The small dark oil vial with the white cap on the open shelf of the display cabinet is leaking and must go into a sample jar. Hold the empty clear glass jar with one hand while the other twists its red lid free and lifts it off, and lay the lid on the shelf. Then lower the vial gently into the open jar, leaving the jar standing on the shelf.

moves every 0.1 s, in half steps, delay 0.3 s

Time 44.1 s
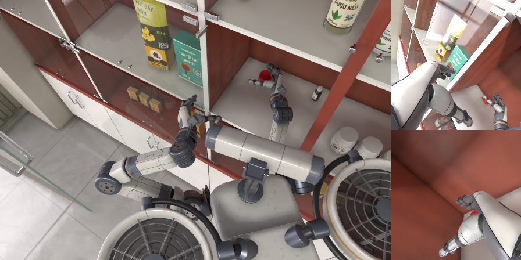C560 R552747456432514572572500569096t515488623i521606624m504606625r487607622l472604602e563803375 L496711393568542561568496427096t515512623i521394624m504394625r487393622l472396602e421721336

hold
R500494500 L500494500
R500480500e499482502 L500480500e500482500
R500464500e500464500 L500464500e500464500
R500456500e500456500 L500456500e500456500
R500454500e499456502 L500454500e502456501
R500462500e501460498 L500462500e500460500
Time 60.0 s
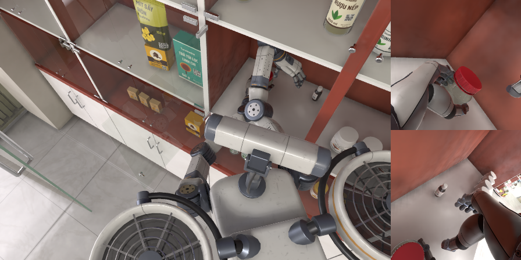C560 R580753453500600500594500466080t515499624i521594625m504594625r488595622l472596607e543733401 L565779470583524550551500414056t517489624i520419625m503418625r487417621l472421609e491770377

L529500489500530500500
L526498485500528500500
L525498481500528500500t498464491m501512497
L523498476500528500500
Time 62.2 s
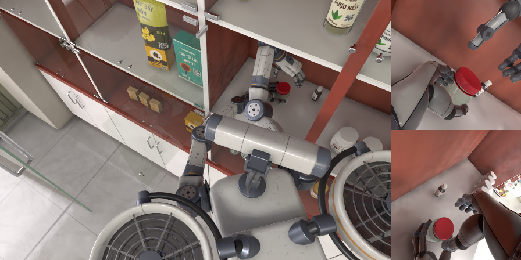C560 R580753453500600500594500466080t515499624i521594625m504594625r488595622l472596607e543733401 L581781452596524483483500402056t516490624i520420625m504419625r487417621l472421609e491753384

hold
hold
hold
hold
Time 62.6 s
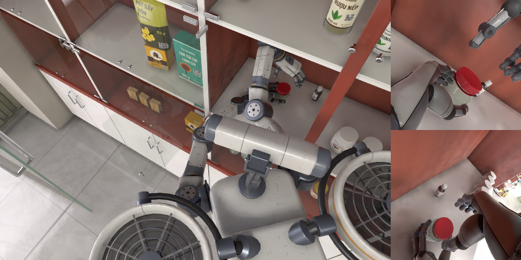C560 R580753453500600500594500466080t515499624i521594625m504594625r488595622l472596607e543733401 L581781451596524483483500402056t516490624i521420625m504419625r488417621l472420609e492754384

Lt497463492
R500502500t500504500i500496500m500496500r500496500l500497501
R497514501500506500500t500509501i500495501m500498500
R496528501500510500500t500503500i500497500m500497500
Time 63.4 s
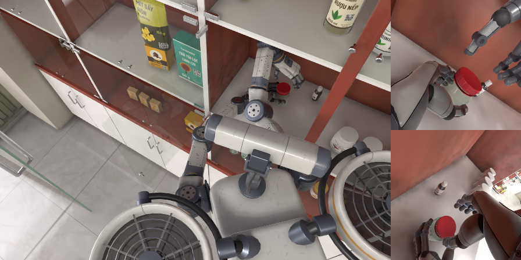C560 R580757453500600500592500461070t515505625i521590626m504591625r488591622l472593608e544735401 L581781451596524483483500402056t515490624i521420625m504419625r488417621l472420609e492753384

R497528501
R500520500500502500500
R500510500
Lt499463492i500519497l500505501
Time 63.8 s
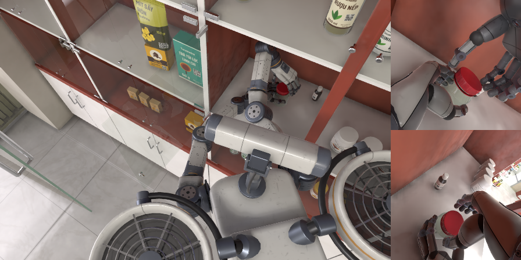C560 R579766453500600500588500453071t515503625i521590626m504590625r488591622l472593608e544738401 L581781451596524483483500402056t515490624i521420625m504419625r488417621l472420609e492753384

hold
Rt500503500i500496500m500495500r500495500l500492502
Rl500491501 Lt500463492l501504500
Rt500503500i500495500m500495500r500495500l501492501
Rt500503500i500495500m500495500r500495500l500495500
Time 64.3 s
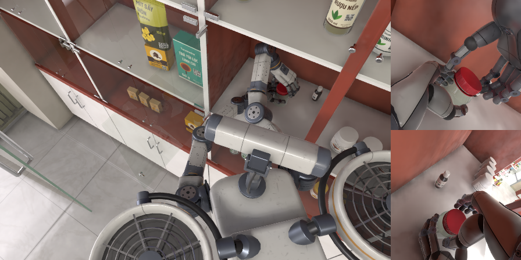C560 R579768453500600500588500453072t515503625i521590625m504590625r488591622l472593608e544739401 L581781451596524483483500402056t515490624i521420625m504419625r488417621l472420609e492753384

Rt500503500i500495500m500495500r500495500l500495500
Rt500503500i500495500m499500500r500495500l500495500
Rt500503500i500495500m500501500r500495500l500495500 L502500501
Rt500503500i500501500r500495500l500495500
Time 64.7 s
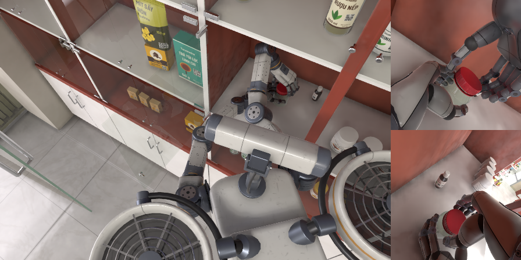C560 R579768453500600500588500453062t515507625i521584625m504585625r488585622l473583609e544739401 L581781451596524483483500402056t515490624i521420625m504419625r488417621l472420609e492753384

Rt500504500r500495500l500495500
Rt500504500r500495500l500495500
Rt500504500r500495500l500495500
Rt500505500r500495500l500495500
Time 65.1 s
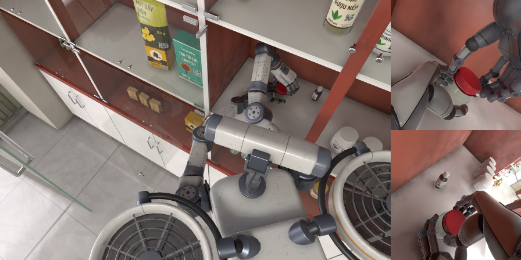C560 R579768453500600500588500453057t515510625i521581626m504584625r488578622l472576609e544739401 L581781452596524483483500402056t515490624i521420625m504419625r488417621l472420609e492753384

Rt500500499r500500499l500495500
Rt500513498i500493499m500496499r500504500l500511500
Rt501526495i500486499m500492499
Rt503535490i499481497m500489498
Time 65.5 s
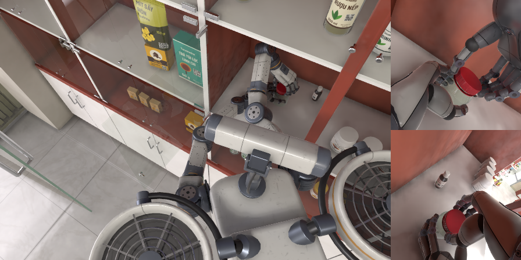C560 R579768453500600500588500453054t515514625i521583626m504584625r488574622l472569609e544739401 L581781452596524483483500402056t515490624i521420625m504419625r488417621l472420609e492753384

Ri499481497r500500499
Rt502533490i499478497m501486498r500495499l500498500
Ri499477496
hold
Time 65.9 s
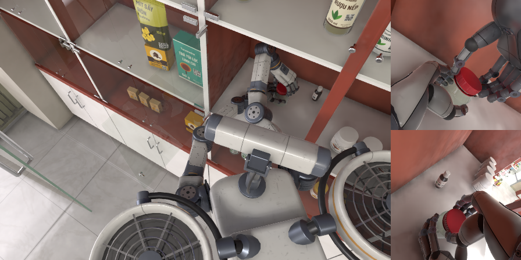C560 R579768453500600500588500453050t516518624i522582625m504584625r487578622l472580609e544739401 L581781452596524483483500402056t515490624i521420625m504419625r488417621l472420609e492753384

Rt502534489
R500500500500498500500
R499500497500488500500e492516497
R499500497500478500500
R498500499500470500500e485532489
R498498499500466500500t497534489r500499500e491540489
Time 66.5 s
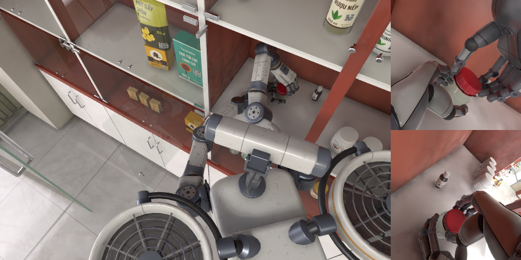C560 R579768453500600500588500453049t516518624i522581625m504583625r487575621l472578609e544739401 L581781452596524483483500402056t515490624i521420625m504419625r488417621l472420609e492753384

R498498499500462500500r500501500e494544487
R498500499500458500500t492534489r500503501e496546486
R498500499500448500500t490534489m502489497r500501500e503554484
R497498497500436500500t488533489r500498500e512562483
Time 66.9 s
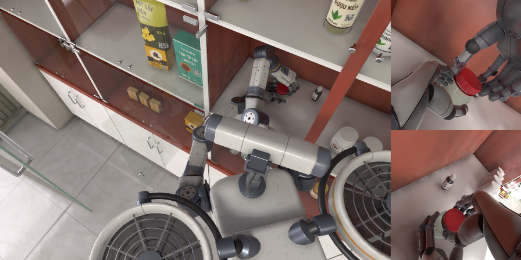C560 R579768453500600500596500471048t523518624i521582625m503582625r487573621l472578609e541746398 L581781452596524484483500401056t516490624i521420625m504419625r488417621l472421609e492753384

R497498495500424500500t485532490r500497499e527570482
R497500495498412499500e547570486
R502500494498410499500t482532489r500502500e566564492
R506500496498412499500t481533489i501480497e579552497 Li500514497m501507499r499505500l502507501
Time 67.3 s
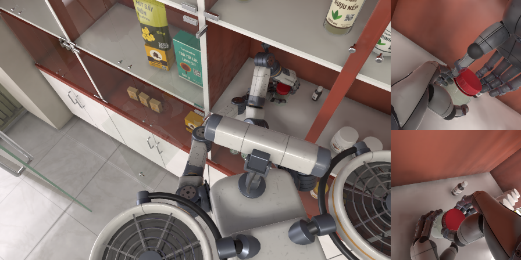C560 R578768452500600500600500507046t527520624i519581625m503581625r487575621l472578609e542758395 L581781452596524485484500401056t516490624i521420625m504419625r488417621l472421609e491754384

R508500494498410499500t479534488r500501500e573540495
R510500495499410497500m503490498r500497500e554526495 Lt499471493r500506500l502510501
R511502493501410498500e537516497 Ll501509501
R515504494501416498500t488534489i500482497r501495499e515502501
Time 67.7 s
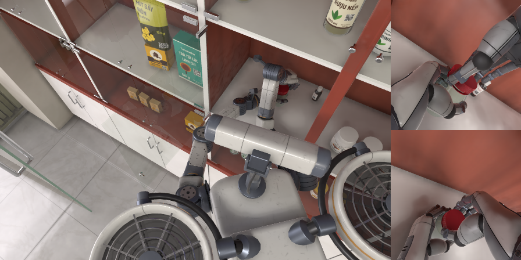C560 R577768452499600500576501565045t527519624i520580625m503580625r487575621l472578609e554771393 L583781451596524484484501401042t516483623i521427624m504426624r488421621l472417609e492754384

R516504495500432500500e492488506
R516504497498450499500t497526494i499488498m499491498r501495499e478480509 Lt499473494r500506499
R513506498499474497500t499509499i499496500m499497500r500498500e483486507
Rt501499500i499502500m500501500r499501500l500501500
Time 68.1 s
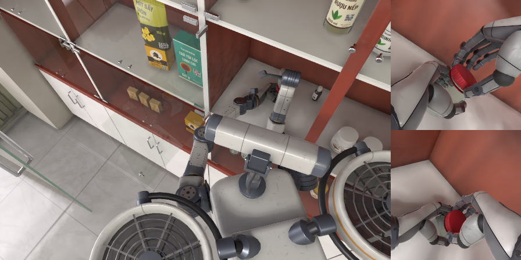C560 R577767451500600500520500598048t512518624i522578625m506583625r487578622l472578609e561774393 L584781450595524483482501402041t516482623i521426624m505426624r487422622l473417609e493753384

R513506498498502499500t499497499i499503500m500503500r499503500l500504500
Rt498496500i499504500m500505500r499505500l500505500
Rt500487500i498507500m499510500r500509500l501507500
Rt502491500m498506500
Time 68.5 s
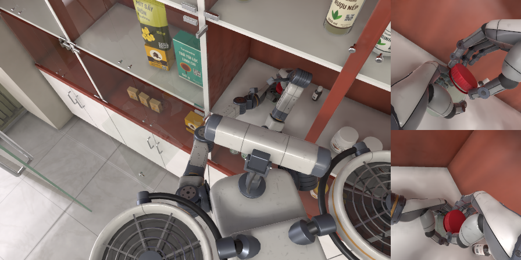C560 R577767451500600501495499600051t514516624i523580625m506584626r487578622l472578609e557771394 L583781450595524482481500402041t516482623i521426624m505426624r487423621l472418609e493753384

R504502499i498503500m498500500l501503500
R504500501499506502500t502500500m499495500
R502500501500522500500i498499500l500501500e506508496
R497500501500544500500i499498500l500501500e516518491
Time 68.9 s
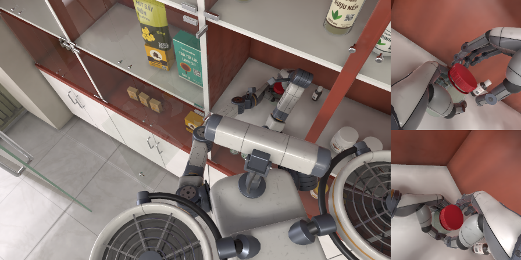C560 R578768451501600500496500600070t513506624i522590625m506593626r487587622l473586609e558771394 L582781451596524483482500402041t516482623i521426624m505426624r487423621l472418609e492753384

R497500501500568500500i500496500l500502500e522520491
R497500503500582500500i501497500l500502500e508510494
R498500506500590500500
R498500506502594501500
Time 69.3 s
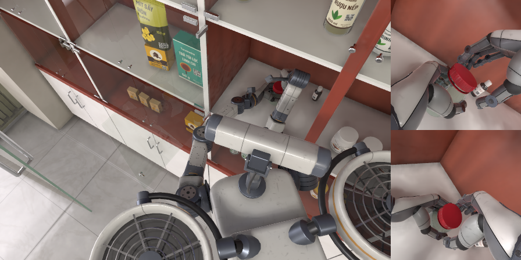C560 R579768451500600500513500599068t515506624i520590625m504588626r487588622l473588609e559773393 L581781452596524483483500402041t516482623i521426624m505426624r487423621l472418609e492753384

R499500504502592501500e453468509
R499500504502590501500e444456511
R501498504502592501500e447444514 Lt497473494r501506499l502508501
R503498503500592500500e454430518
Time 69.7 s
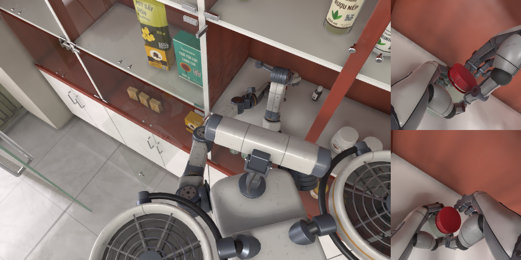C560 R578768452500600500571500571067t515506624i521588625m505588626r487588622l473589609e558772393 L581781452596524483483500402041t516482623i521426624m505426624r487423621l472418609e492753384

R505500504500592500500e461416521
R505500504501586498500t502503501e476406522
R503500503501570498500t504505501e489410520 Ll502507501
R503500503502552501500t504504501i500495500m500495500r500495500l500497500e501426515
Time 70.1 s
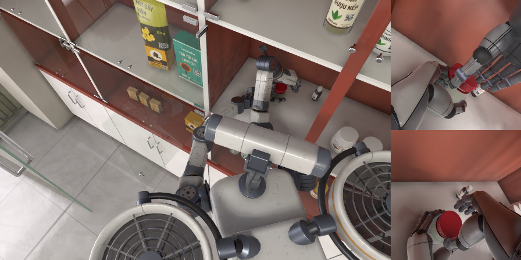C560 R578768452499600500600501509069t513504624i521588625m504588626r487588622l473589609e546760396 L581781452596524483483500402041t516482623i521426624m505426624r487423621l472418609e492753384

R503500503502530501500t503502500l500496500
Rt502501500i500495500m499495500r500495500l499498500
Ri500495500m499495500r500495500l499501499
Ri500495500m500495499r500495500l499503498
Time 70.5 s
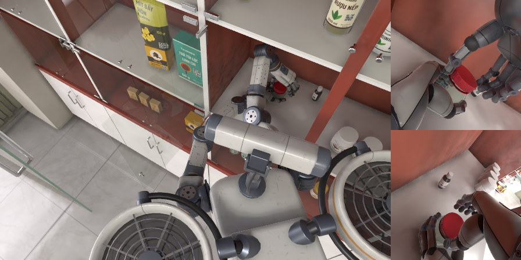C560 R578768453500600500591500458069t513503624i521586625m505587626r487587622l473588609e543742400 L581781451596524483482500402041t516482623i521426624m505426624r488423621l473417609e492753384

Ri500495500m500494499r500495500l499503498
Ri500495500m500495500r500495500l499508498 Ll502506501
Ri500495500m500496500r500495500
Ri500495500m500496500r500494500
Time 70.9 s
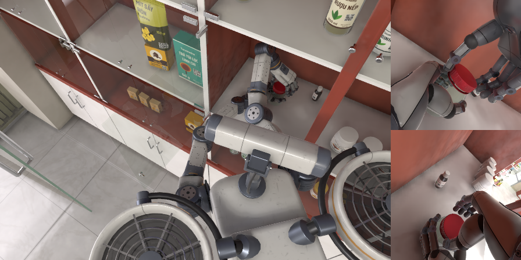C560 R579768453500600500588500453063t514502624i521579625m504580625r487580622l473582611e544740401 L581781451596524483482500402041t516482623i521426624m505426624r488423622l473417609e492753384

Ri500495500m500495500r500494500 Lm499502500
Ri500495500m500495500r500494500
Ri500495500m500495500r500494500
Ri500495500m500495500r500494500
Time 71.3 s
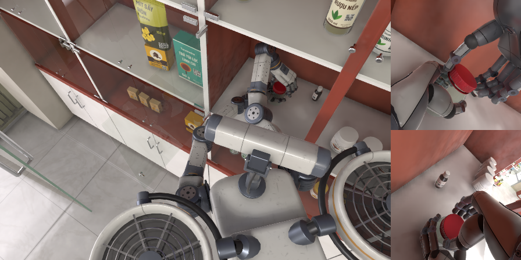C560 R579768453500600500589500453057t514502624i521573625m504574625r487574622l472590609e544740401 L581781451596524483483500402041t516482623i521426624m505426624r488423622l473416609e492753384

Ri500497500m500501500r500494500
Rt502516500i500495498m500498499r500498500
Rt502530498i500489496m500494497l500499500
Rt503542494i500482494m501490497
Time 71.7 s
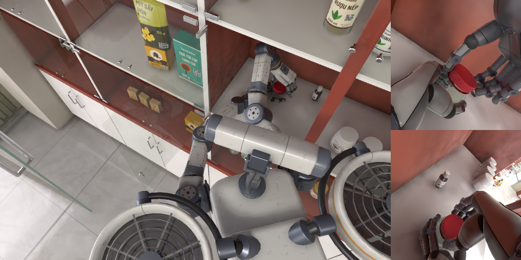C560 R579768453500600500589500453052t514501624i521568626m504569625r487566622l472590609e544740401 L581781452596524483483500402041t516482623i521426624m504426624r488423622l473416609e492753384

R500500500500482500500t503539494l500499500
R501500498500460500500t503540494i499480494m501488497r500498500l500498501e475540481 Lt497474494i500512499r501506498l501506501
R499500496498436499500t502539494m500487496e475568473
R499500497499416497500e487584470
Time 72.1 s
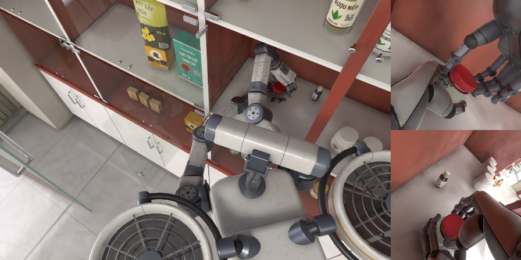C560 R579768453500600500589500453049t514504624i521568625m504569625r487564622l472589609e544740401 L581781451596524483483500402041t516482623i521426624m504426624r488423622l473416609e492753384

R497500495499408497500l501501500e505588472
R497502495498406499500e527584477
R500502494498406499500t496538493e547576486 Lt501472494i499510498l500506501
R501502492498406499500e566566492 Lr500505499
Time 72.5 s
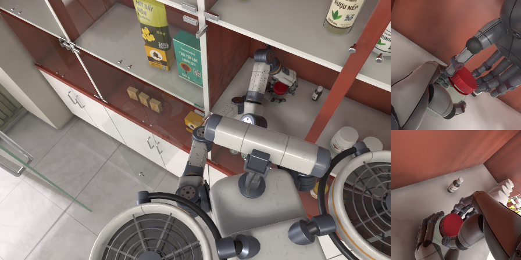C560 R578768453499600501600501495048t518505624i522568626m504569626r487562622l472587610e540752396 L581781451596524483482500402041t514482623i522426624m504426624r488423621l473416609e492753384

R501504492496404499500t494537493i498477492e582556496
R501504490496404499500t493536493i498476492m501486494r501497499e589542500 Lt502472495i499509499
R504506489496406499500e568526499
R504506489496408499500t492535494i499474492m501484494e527506503 Lt503471495l499506501
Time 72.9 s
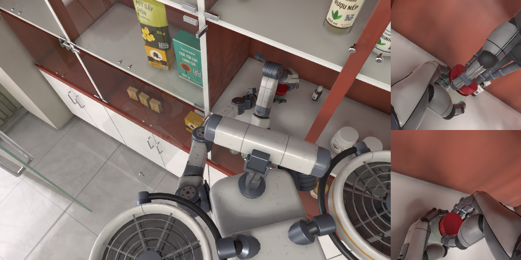C560 R578767453499600501580500560048t520507625i522570626m504570626r487562622l473587610e549768393 L582781451596524483482501402041t513483623i521428624m504427624r488423621l473415609e492754384

R504506489494422500500t498536493i499476493m500486495e489488507 Lt503471494m500501500
R506506489494442500500e473478510 Lt502470494
R505508491494468500500e481484506 Lr500505499
R505508491494486500500e493494502 Lt501471494
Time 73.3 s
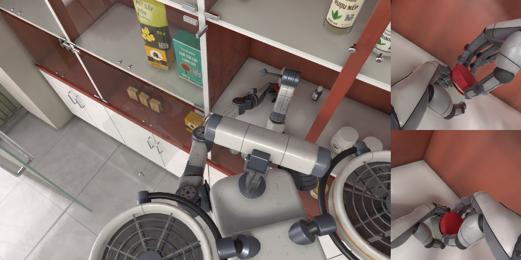C560 R578767452500600502524498597048t520509625i522572626m504572626r488563622l473587610e561773393 L583781450595524483482501402042t514484623i521427625m504427624r488424621l473416609e492754384

hold
Rt494533493i498473492r500495498 Ll499505501
L500500500500500500500
hold
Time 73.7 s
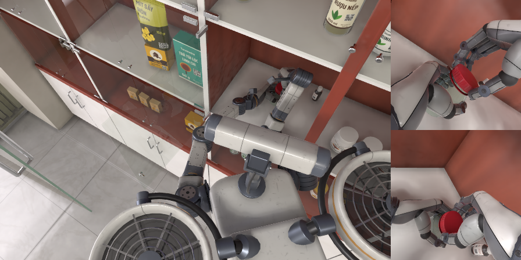C560 R578767452500600502497498600048t523510625i522573626m504573626r488563622l473587610e557770394 L583781450595524483482501402042t516484623i521427625m504427625r488424621l473417609e492753384

R504506493
Rt493534493
L500500500500500500500
hold
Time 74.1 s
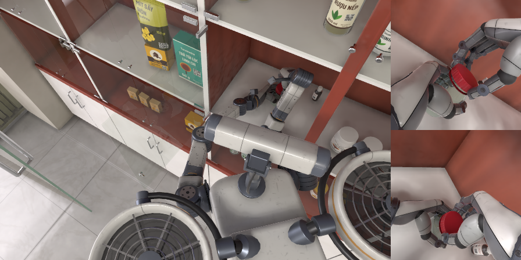C560 R578767452500600502496498600048t522510625i522573626m504573626r487563622l473587610e557770394 L583781449595525483482501402041t516483623i521427625m504427625r488424621l472417610e492754384

hold
R503506497496500499500 Li500512498l500504500
hold
L500500500500500500500
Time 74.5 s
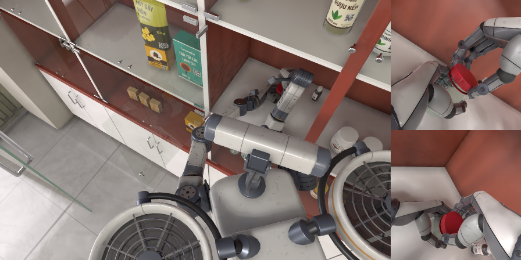C560 R578767451500600501496499600048t520509625i522572626m504573626r487563622l473587610e557770394 L584781449595525483482502402041t516482623i521426625m504427625r488424621l472417610e491754384

Lt499473494l500505500
Rt494535492i499476493
Ll501506500
Lt499484497i500507499r500503499l500504501
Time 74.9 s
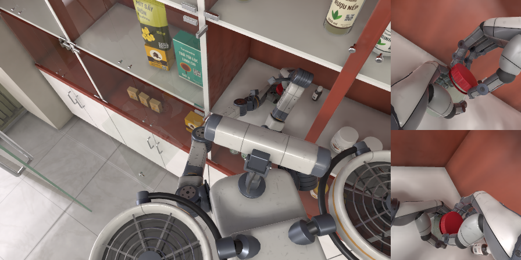C560 R578767451500600502497498600048t520509625i522572626m504572626r487563622l473587610e557770394 L584781449596525484483502402041t517482623i521426624m504427625r488424621l472417609e491754384

R501506496 L499500502t500497500i500501500m500501500r500501500l500501500
Lt500502500i500498500m500498500r500498500l500499500
Lt500503500i500496500m500496500r500496500l500498500
Lt499506500i500492500m500489500r500492500l500492500
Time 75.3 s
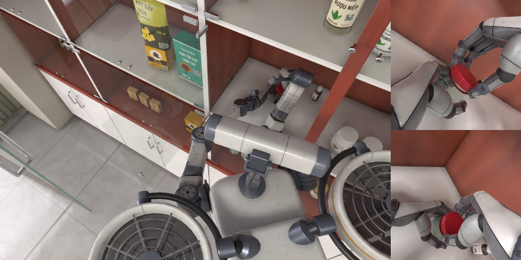C560 R578767451500600502497498600048t519508625i522571626m504572626r487563622l473587610e557770394 L584781449596525484483502402041t517482623i521426624m504427625r488424621l472417609e491754384

Rt498537493 Lt498513501i500487501m500485501r500488501l500489498
Lt498513501l500494499
Lt498511500m500494500r500494500
Rt501538493i498480494m501487496 Lt499501500
